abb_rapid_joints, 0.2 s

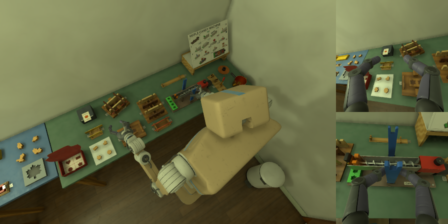R joints -8 17 -20 111 25 -53 100, 442 -309 165, 75 -13 -65, -16 -99 1, 23, tips 0 -19 145, 0 20 146. L joints -2 10 4 132 -4 -62 86, 481 339 363, 92 10 -37, -1 -96 -28, 51, tips 0 34 145, 0 -33 146. Torso joints 746. Base. Camera -12 334 1303, 35 -28 -89, -62 -78 1
T_ROB_R: MoveAbsJ [-7.7,16.7,-19.8,110.8,24.8,-52.9,100.2], vmax, fine, tool0;
T_ROB_R: g_MoveTo 22.9;
T_ROB_R: Set_thumb [0.0,-19.0,144.9];
T_ROB_R: Set_index [0.0,20.5,145.7];
T_ROB_L: MoveAbsJ [-2.0,9.6,4.4,132.2,-4.0,-62.4,85.9], vmax, fine, tool0;
T_ROB_L: g_MoveTo 50.9;
T_ROB_L: Set_thumb [0.0,34.0,145.4];
T_ROB_L: Set_index [0.0,-33.5,146.4];
Set_torso [745.6];
Set_base [0.0,0.0,0.0];

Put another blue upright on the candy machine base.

T_ROB_R: MoveAbsJ [-8.0,16.2,-19.5,107.8,23.3,-49.9,101.6], vmax, fine, tool0;
T_ROB_R: g_MoveTo 8.0;
T_ROB_R: Set_thumb [0.0,11.5,128.9];
T_ROB_R: Set_index [0.0,-22.6,119.6];
T_ROB_L: g_MoveTo 51.1;
T_ROB_L: Set_index [0.0,-33.6,146.4];
Set_base [-0.1,0.1,0.0];
